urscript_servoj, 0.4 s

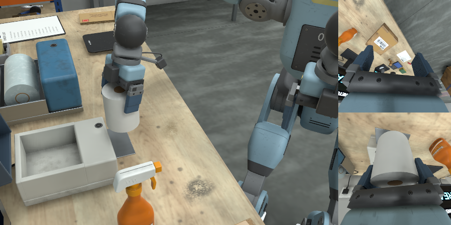R joints -25 119 13 113 -83 59 -122, 532 -504 213, 23 -10 -97, 39 92 0, 88. L joints 101 6 -80 74 -82 103 -109, 609 -55 352, 0 0 -100, 0 100 0, 94. Torso joints 331. Camera 1124 -102 737, -71 -32 -63, -42 91 2
servoj([-0.4381, 2.0790, 0.2336, 1.9711, -1.4545, 1.0292, -2.1309]) # right
rq_move(17) # right
servoj([1.7648, 0.0962, -1.4023, 1.2990, -1.4314, 1.8002, -1.9054]) # left
rq_move(0) # left
set_torso([0.331])

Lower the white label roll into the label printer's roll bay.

servoj([-0.6043, 2.1273, 0.3129, 1.6905, -1.3446, 1.0062, -2.2797]) # right
rq_move(62) # right
servoj([1.7645, 0.0981, -1.4019, 1.3014, -1.4309, 1.8001, -1.9048]) # left
